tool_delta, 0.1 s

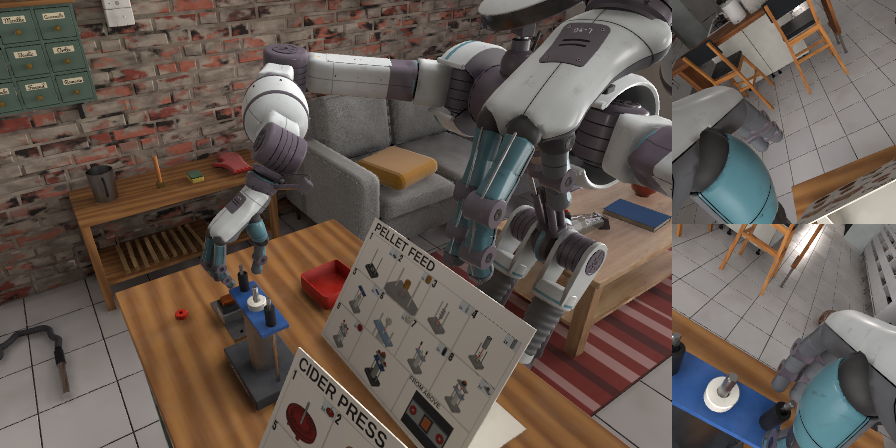R -204 569 793, 0 100 0, -85 0 -53, 40, tips 21 27 153, 34 87 155, 9 88 155. L 150 217 368, 0 100 0, 76 0 65, 119, tips 21 14 152, 30 -130 154, 6 -130 154. Base. Camera 793, -2 51 86, 100 3 0

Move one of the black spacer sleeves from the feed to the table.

R500500508500500500496t501504500i500497500m500497500 L500500500 B500500500
